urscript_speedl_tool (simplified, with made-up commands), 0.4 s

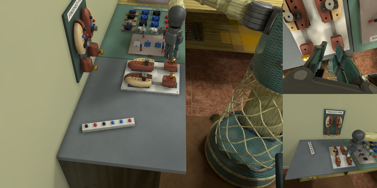R 168 811 1094, -2 100 2, 62 0 78, 28. Base. Camera 953, 1 71 70, 100 -2 0

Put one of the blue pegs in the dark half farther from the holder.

speedl(in_tool([-0.009, -0.213, -0.004, 0.01, 0.21, -0.01]), a=5)
rq_move(192)
set_base([0.000, 0.000, 0.000])
